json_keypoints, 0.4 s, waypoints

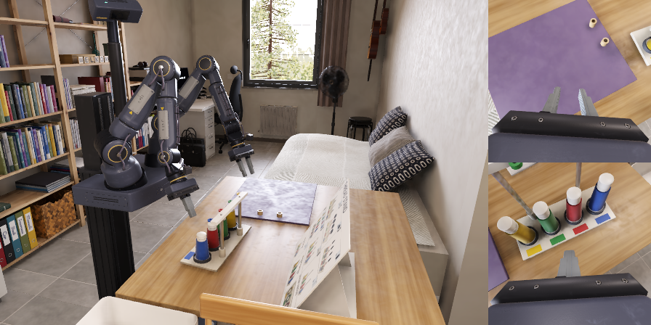R 377 -220 905, 48 -24 -85, -45 -89 0, 0. L 477 176 934, 42 -22 -88, -52 -85 -3, 36. Base. Camera 865 -1249 1465, -26 91 -31, 96 28 0
{"right": {"points": [319.4, -190.9, 1006.2, 381.2, -210.9, 904.7, 372.2, -228.8, 904.8]}, "left": {"points": [425.9, 203.1, 1039.5, 462.1, 152.6, 933.1, 491.0, 200.3, 934.9]}, "base": [0.0, 0.0, 0.000]}

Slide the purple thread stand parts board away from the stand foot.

{"right": {"points": [343.3, -141.1, 996.8, 407.8, -149.0, 895.4, 402.3, -168.5, 895.4]}, "left": {"points": [406.1, 282.9, 1018.0, 459.8, 255.1, 913.7, 467.3, 276.3, 914.3]}, "base": [0.0, 0.1, 0.000]}
